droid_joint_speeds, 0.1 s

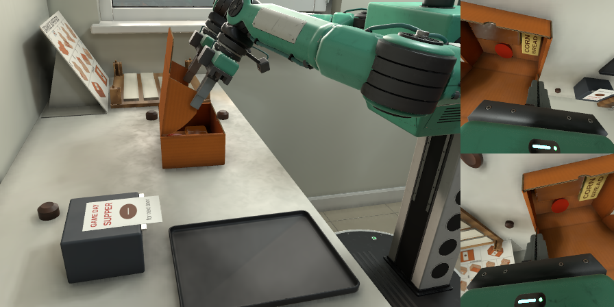R joints 91 36 -77 106 -117 92 70, 660 -140 157, 54 -3 -84, 5 100 0, 2. L joints 98 28 -87 100 -113 84 70, 671 64 155, 53 -3 -84, 6 100 0, 2. Torso joints 506. Base. Camera 798 869 421, -22 -87 -43, -97 24 2

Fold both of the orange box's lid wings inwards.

[-0.18, 0.07, -0.26, 0.58, -1.05, -0.07, 0.71, 1.00, -0.14, 0.09, -0.25, 0.64, -1.09, -0.05, 0.90, 1.00, 0.000, 0.000, 0.000, 0.00]
